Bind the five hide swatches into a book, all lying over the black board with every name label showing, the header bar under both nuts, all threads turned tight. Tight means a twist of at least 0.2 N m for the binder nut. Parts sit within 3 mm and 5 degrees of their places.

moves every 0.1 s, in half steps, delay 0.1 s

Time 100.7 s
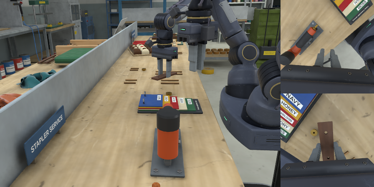C519 R523581521501600500424500565035e575494568 L539549430500600500583500556016e616485418

R460498377500440502500
R462500380500442500500
R467502392498448500500
R475504414498458502500
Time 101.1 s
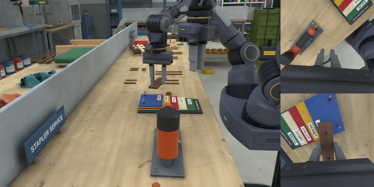C519 R514581495501600501404501527035e561503552 L538549430500600500583500556016e616485418

R483508442498470502500
R490514464500482500500
R496510486500492500500
hold
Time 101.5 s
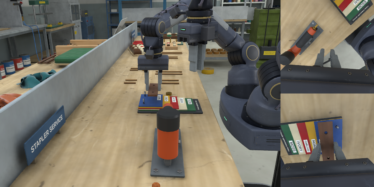C519 R511584484501600500400501508035e556508545 L539549430500600500583500556016e616485418

hold
hold
hold
R502500504
R502500506
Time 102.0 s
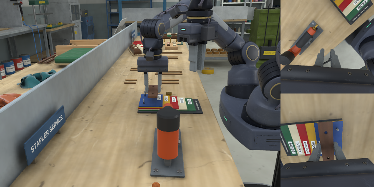C519 R511584484500600500400500508035e556508545 L539549430500600500583500556016e616485418

hold
hold
hold
R486500502
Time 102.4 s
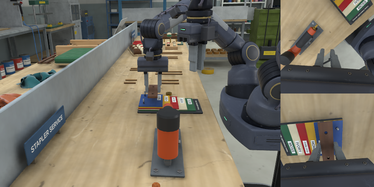C519 R511584485500600500400500508035e556508546 L539549430500600500583500556016e616485418

R470502502
R464504502
R466504500498500502500
R478504500
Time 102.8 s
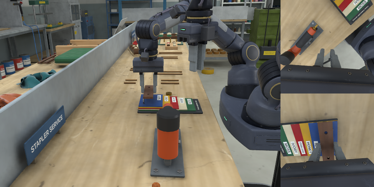C519 R505585485501600500400501508035e554511544 L538549430500600500583500556016e616485418

R490504502
R498506502
R500508502
R502514502
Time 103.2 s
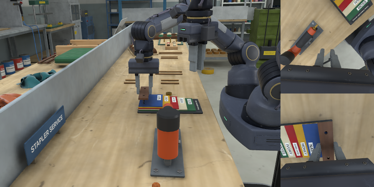C519 R502586485500600499400500508035e553512543 L539549430500600500583500556016e616485418

R502516502
R502512502
hold
hold
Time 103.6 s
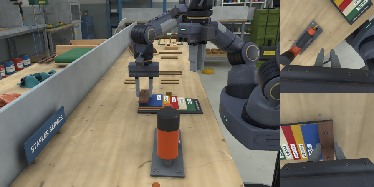C519 R502589485500600499400500508035e552513543 L539549430500600500583500556016e616485418

hold
R502498500
R502500500500502500500
R502508500
R502514502
R502512502
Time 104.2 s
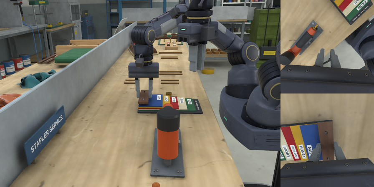C519 R502590485500600500400500509035e552514543 L539549430500600500583500556016e616485418

R502508502
hold
hold
hold
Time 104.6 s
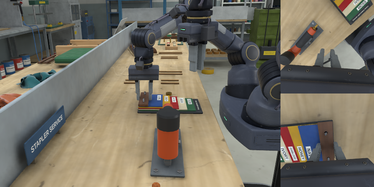C519 R502592485500600500400500509035e552514543 L539549430500600500583500556016e616485418

R502500502500500500517
hold
hold
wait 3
R504484502
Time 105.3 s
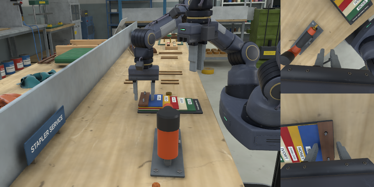C519 R502592485500600500400500509052e552514543 L539549430500600500583500556016e616485418

R506462506
R520448522
R545450551e533456556
R565464573500500500492e543448575
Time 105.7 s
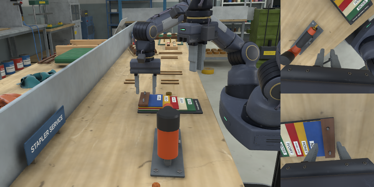C519 R506584489500600500400500509052e556508548 L538549430500600500583500556016e616485418

R573480583e553450581
R575496585e557454575
R577506587500502498500e561460573
R569516577
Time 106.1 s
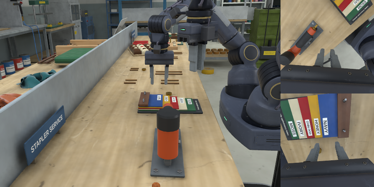C519 R522582506500600499400500509044e568498564 L539549430500600500583500556016e616485418

R553530559
R532538536502500500500
R516538518
R506526506
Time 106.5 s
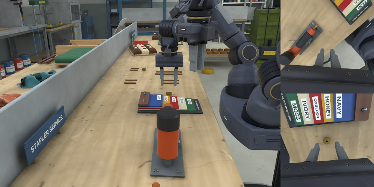C519 R529589514500600500400500510044e573496570 L539549430500600500583500556016e616485418

R502512502
hold
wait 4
R502498498
hold
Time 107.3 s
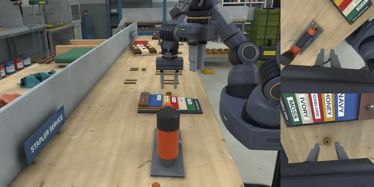C519 R529591514500600500400500510044e572497569 L539549430500600500583500556016e616485418

hold
hold
R500512500
R500526500
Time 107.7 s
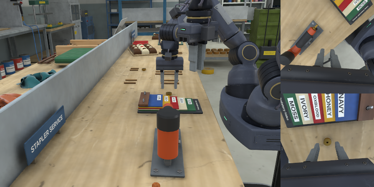C519 R529591514500600500400500510044e572497569 L539549430500600500583500556016e616485418

R502536502
R502534502500500500472
R502524502
R500510500
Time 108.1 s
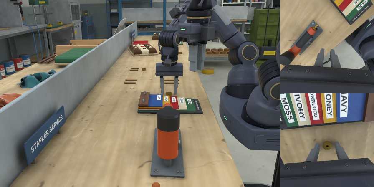C519 R529598514500600500400500510044e569499568 L538549430500600500583500556016e616485418

hold
R502500500
hold
hold
hold
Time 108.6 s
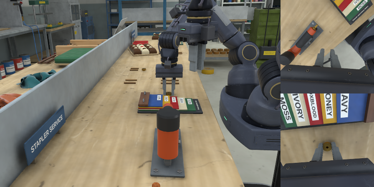C519 R529598514500600500400500510024e568499568 L539549430500600500583500556016e616485418

R502500502498500500490
hold
R502500502500500500500
hold
R502500500
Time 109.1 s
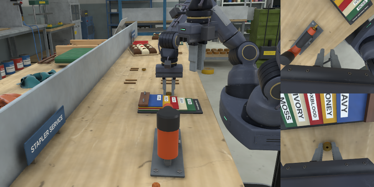C519 R529598514500600500400500510023e569499568 L539549430500600500583500556016e616485418

R502492500 L502498502500500500484
R502480500
R500456498500498500500 L502500502
R498428496500494500500 L504504506502502500500
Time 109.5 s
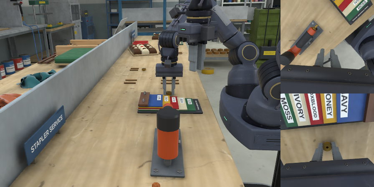C519 R529596514500600500400500509023e570498569 L538549430500600500583500556007e615485418

R490422478500474500500 L506518524506502500500
R477436450500440500500 L509540554510504500500
R465464426500412500500 L509558578514504500500
R459484417500400500500 L511566588516504500500
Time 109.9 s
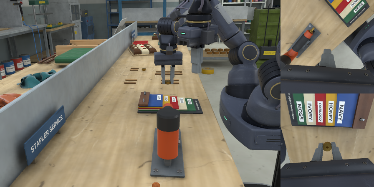C519 R526582507500600500402500481023e568499565 L540555438501600505584497554000e614484418

R457496413500396500500 L513568594516506502500
R457498411498394502500e433560441 L515570596518506502500
R457500413498394502500 L515570594518506500500
R457500417500398502500 L515568590518506500500
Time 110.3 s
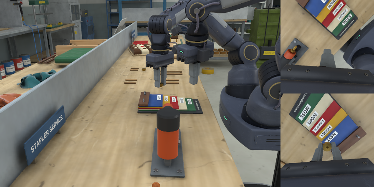C519 R516581489501600500441500420023e554511554 L542570456501599516586490550000e608484419

R463502426500410500500 L513570578514504500500
R475508444500432500500 L509574560512502502500
R488510470498460502500 L505566538508502502500
R496510486498482502500 L502554518
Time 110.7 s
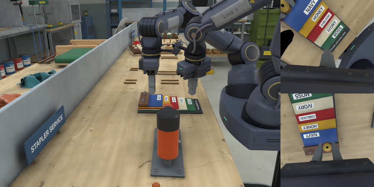C519 R509583476501600501493501400023e548519542 L545584471502597525587486547000e597484422

R500506498 L502534506
hold
R502498502500500500500
R502498502
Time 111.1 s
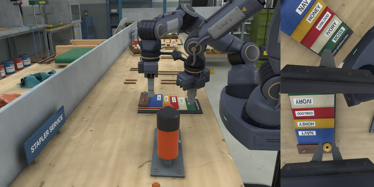C519 R508584475500600500497500400023e548519542 L545591472502596526587486546000e594484423

hold
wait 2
R502498504 L500498504
hold
hold
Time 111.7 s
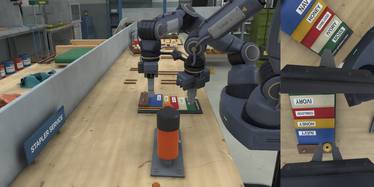C519 R508584475500600500497500400023e548519542 L545590472502596526587486546000e594484423

hold
R490500500 L502508500
R478502500 L502516500
R472504500 L502522502
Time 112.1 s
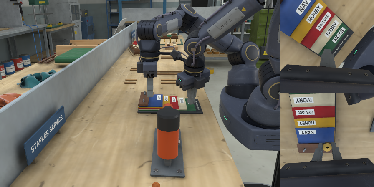C519 R506584475500600500497500400023e547520541 L544592472502596526587486546000e592484424

R476504500 L504520502
R484502500 L504518502
R492500500 L502512500
R498502500 L500510502
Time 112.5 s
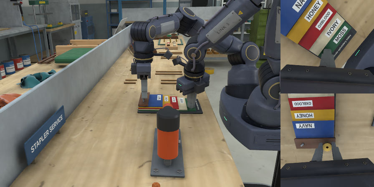C519 R502585475500600500497500400023e546522539 L545595472502596526587486546000e590484424

R500506502
R500508502
R500508502
R502508500
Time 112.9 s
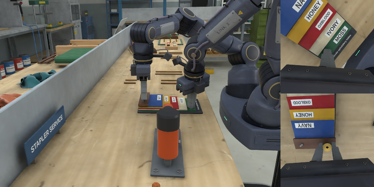C519 R502587475500600500497500400023e546523539 L545595472502597526587486546000e590484424

R502510500
R502510500
R502508502
hold
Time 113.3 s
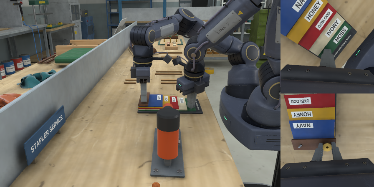C519 R501589475500600500497500400023e546524539 L545595472502597526587486546000e590484424

hold
R504502500500518500500
R504502500500540500500
R504502500500574500500e502496498
R504502500500604500500
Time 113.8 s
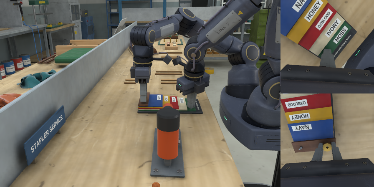C519 R501589475500600500479500402023e546523539 L545595472502597526587486546000e590484424

R502502500500624500500
R502502500500626500500
R502502500500626500500
R502502500500628500500
